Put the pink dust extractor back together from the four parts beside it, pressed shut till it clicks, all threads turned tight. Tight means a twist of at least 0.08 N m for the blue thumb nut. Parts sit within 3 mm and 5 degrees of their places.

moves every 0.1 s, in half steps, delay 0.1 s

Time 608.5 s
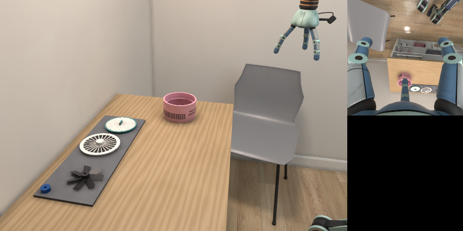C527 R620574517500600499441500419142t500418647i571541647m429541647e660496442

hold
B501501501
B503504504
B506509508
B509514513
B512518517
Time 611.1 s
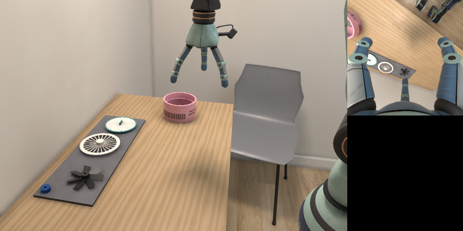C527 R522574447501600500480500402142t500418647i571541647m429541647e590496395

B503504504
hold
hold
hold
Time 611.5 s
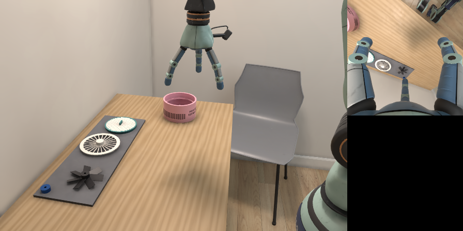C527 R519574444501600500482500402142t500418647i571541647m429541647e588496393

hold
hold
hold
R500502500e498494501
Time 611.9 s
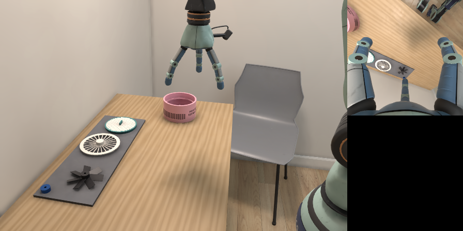C527 R519574444500600500481500402142t500418647i571541647m429541647e588496393

Re499488503
Re497482503
Re495476504
Re495472504
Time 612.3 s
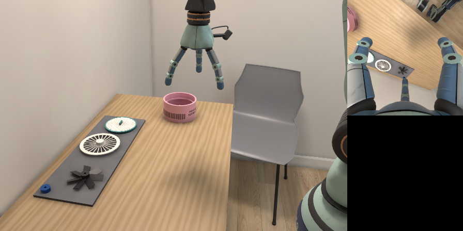C527 R519574444500600500481500402142t500418647i571541647m429541647e588493393

R500502500e494468506
Re492466507
Re490462508
R500502500e488460508
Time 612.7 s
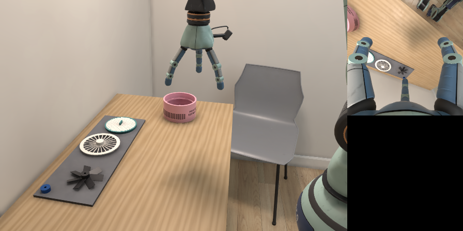C527 R520575444501600499482500402142t500418647i571541647m429541647e586487395

Re489458510
Re487458511
Re485458511
Re485458511
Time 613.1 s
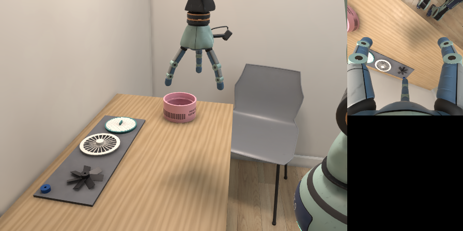C527 R520575444501600499482500402142t500418647i571541647m429541647e583475397

Re485460513
R499500503e485464511
R498500501e487472511
R500498500e492478507
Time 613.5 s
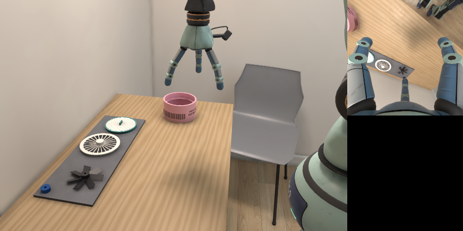C527 R519575444501600499482500402142t500418647i571541647m429541647e580468400

Re494484506
hold
hold
hold
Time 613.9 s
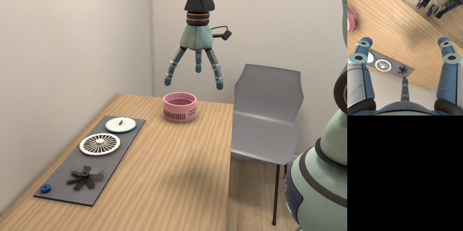C527 R519575444501600500482500402142t500418647i571541647m429541647e579466401

hold
hold
hold
R489504498t500507500i494497500m506497500
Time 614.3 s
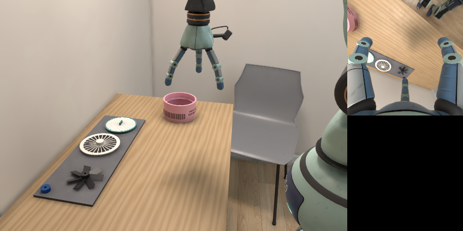C527 R519574444501600500482500402142t500418647i571541647m429541647e579466401

R477512495t500512500i490494500m510494500
R458524489t500511500i490494500m510494500
R439534482t500509499i491495499m509495499
R422542480t500506500i491495500m509495500
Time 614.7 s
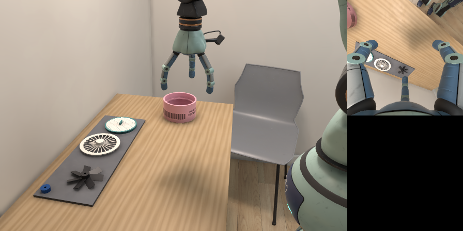C527 R511579441501600500482500402122t500431647i560534647m440534647e572468403

R409550476t500505500i490495500m510495500
R407552474t500505500i490494500m510494500
R407552474t500507500i490494500m510494500
R404554473t500508500i490494500m510494500
